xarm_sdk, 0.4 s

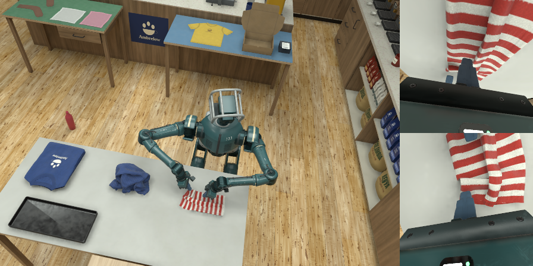R 402 -134 843, 2 42 -91, 100 -4 0, 0. L 435 -27 852, -1 -43 -91, 100 -2 0, 0. Base. Camera 1462 -2 2618, -66 -7 -75, -18 98 7
right.set_servo_cartesian([401.5, -134.0, 843.0, 179.7, -25.0, 87.9])
right.set_gripper_position(0)
left.set_servo_cartesian([435.2, -27.0, 852.4, 180.0, 25.2, 89.0])
left.set_gripper_position(0)
base.move(0.0, 0.0, 0.0)

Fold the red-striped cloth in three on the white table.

right.set_servo_cartesian([404.1, -130.5, 836.9, 179.8, -22.5, 89.3])
left.set_servo_cartesian([415.6, -2.2, 842.2, 180.0, 22.5, 90.5])
base.move(-0.1, 0.0, 0.0)
